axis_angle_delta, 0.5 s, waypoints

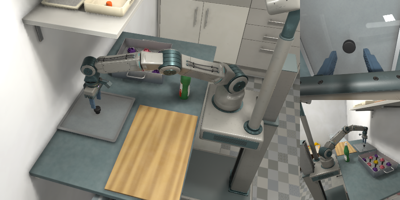R 694 256 1070, 1 0 -100, 2 100 0, 56. Base. Camera 157 1192 2118, 19 -68 -70, -96 -26 0

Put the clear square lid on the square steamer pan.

position: 0.3 -0.2 -6.1
